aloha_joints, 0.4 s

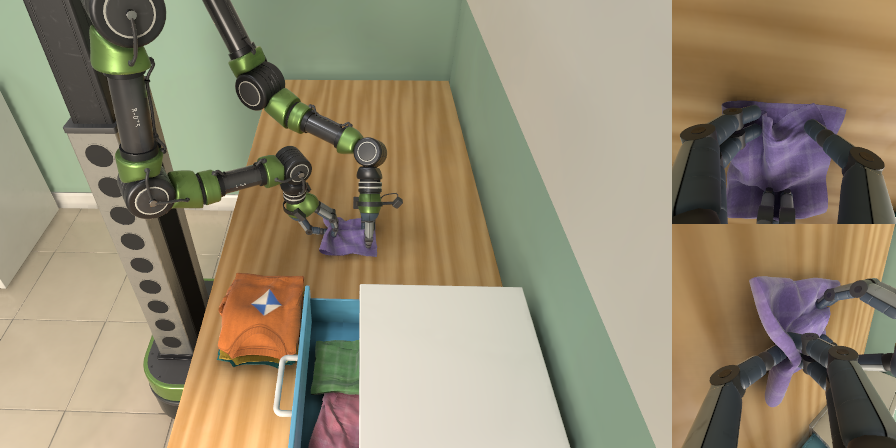R joints -31 -14 100 0 -87 31, 409 -76 812, 63 0 -78, 78 0 63, 0, tips 0 -4 141, 12 8 145, -12 9 145. L joints -28 19 60 37 -64 106, 513 -75 798, 0 3 -100, 0 -100 -3, 47, tips 0 31 145, 12 -33 147, -12 -32 147. Torso joints 723. Base. Camera 470 -1089 1765, -3 74 -67, 100 3 -1
[-0.492, 0.339, 1.045, 0.654, -1.122, 1.847, 0.37, 0.000, 0.031, 0.145, 0.012, -0.033, 0.147, -0.012, -0.032, 0.147, -0.542, -0.252, 1.749, 0.004, -1.510, 0.540, 0.00, 0.000, -0.004, 0.141, 0.012, 0.008, 0.145, -0.012, 0.009, 0.145, 0.723, 0.000, 0.000, 0.000]

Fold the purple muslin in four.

[-0.506, 0.353, 1.016, 0.650, -1.105, 1.852, 0.57, 0.000, 0.048, 0.145, 0.012, -0.039, 0.147, -0.012, -0.044, 0.147, -0.541, -0.252, 1.750, 0.004, -1.511, 0.539, 0.00, 0.000, 0.008, 0.134, 0.012, -0.005, 0.139, -0.012, -0.005, 0.139, 0.723, 0.000, 0.000, 0.000]
